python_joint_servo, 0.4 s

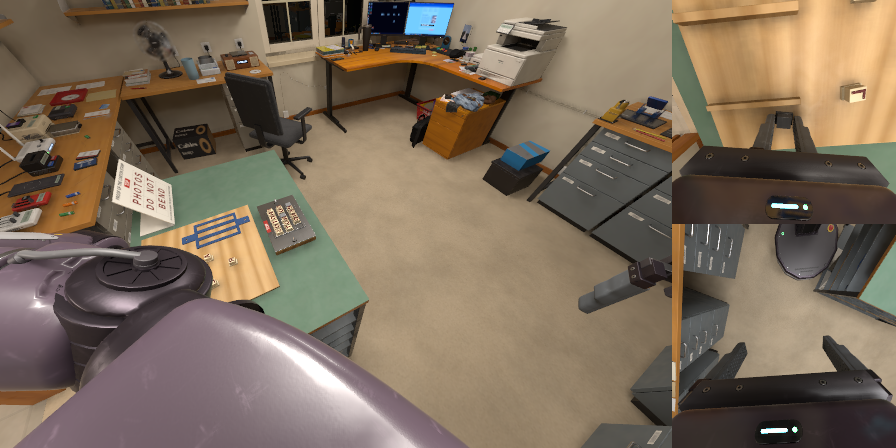R joints -17 139 43 121 -75 47 154, 386 -218 380, 0 0 -100, 0 100 0, 110. L joints 57 133 -118 117 -34 0 -59, 45 535 30, 0 0 -100, 80 -59 0, 26. Torso joints 834. Base. Head 35 50. Camera 115 45 661, 53 37 -77, 57 -82 0
right.servo_j([-0.294, 2.428, 0.758, 2.104, -1.304, 0.826, 2.686])
right.gripper.move(0.110)
left.servo_j([0.994, 2.321, -2.056, 2.038, -0.587, -0.003, -1.026])
left.gripper.move(0.026)
torso.move(0.834)
base.move(0.000, 0.000, 0.000)
head.move(0.612, 0.873)

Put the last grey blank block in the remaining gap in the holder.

right.servo_j([-0.295, 2.429, 0.759, 2.104, -1.303, 0.826, 2.687])
left.servo_j([0.994, 2.320, -2.055, 2.036, -0.588, -0.001, -1.026])
left.gripper.move(0.013)
head.move(0.610, 0.873)
